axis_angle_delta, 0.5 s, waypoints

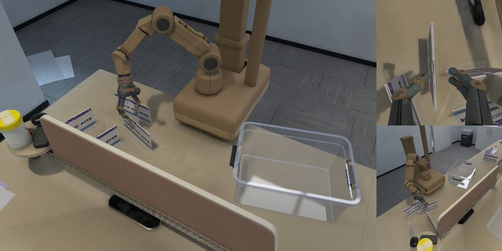R 317 -216 137, 33 27 -90, 93 -28 25, 34, tips 0 -25 122, 10 23 123, -10 23 123. Camera 955 431 949, -61 -36 -71, -50 87 -1

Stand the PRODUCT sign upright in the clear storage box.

position: -0.6 -0.6 -0.6; rotation: -0.47 0.88 0.00 1.0; gripper: 3.4; thumb: 0.0 0.0 0.0; index: 0.0 0.0 0.0; middle: 0.0 0.0 0.0
